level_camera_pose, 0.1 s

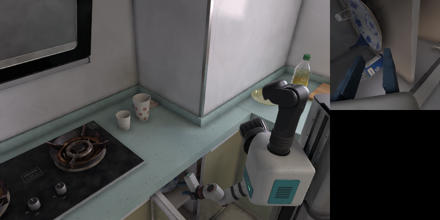R 95 1140 932, -65 59 49, 45 81 -39, 45. Camera 1620, 0 55 83, 100 1 0
R524785483435559549545581461045

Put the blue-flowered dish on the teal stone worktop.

R520788486444562555543578456045
